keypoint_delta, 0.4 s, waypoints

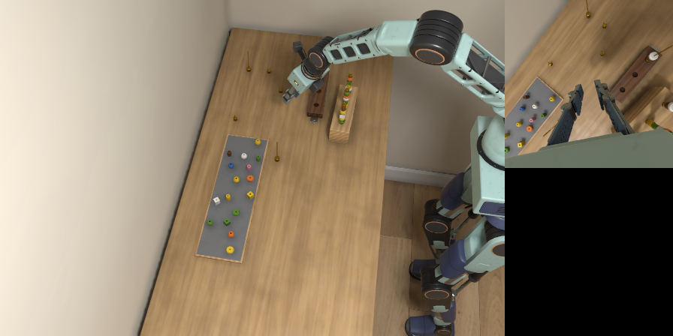R 73 1345 1181, -27 92 30, 74 0 67, 29. Base. Camera 1468, -3 83 56, 100 3 0

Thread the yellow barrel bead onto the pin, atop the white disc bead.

R430521396500502457461502471
